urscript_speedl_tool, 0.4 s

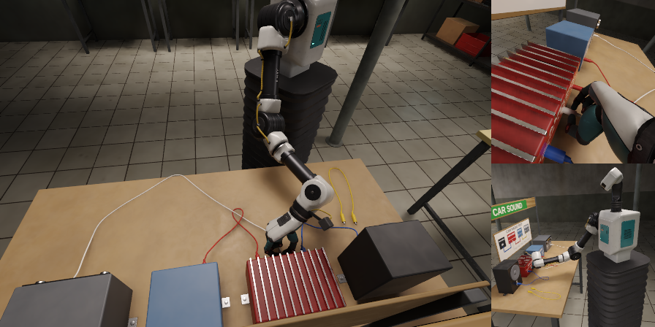R 125 684 252, 6 90 -43, -99 0 -15, 4, tips 17 32 108, 19 56 110, 7 46 62, -10 43 55, -22 42 51. Base. Camera 716, 3 74 67, 100 -3 0

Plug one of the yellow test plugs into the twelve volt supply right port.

speedl(in_tool([0.007, 0.001, -0.051, 0.00, 0.00, 0.00]), a=5)
rq_move(216)
set_thumb([0.000, -0.007, -0.004])
set_index([-0.004, 0.024, -0.004])
set_middle([-0.002, -0.006, 0.022])
set_ring([0.000, -0.006, 0.020])
set_little([0.001, -0.006, 0.016])
set_base([0.000, 0.000, 0.000])
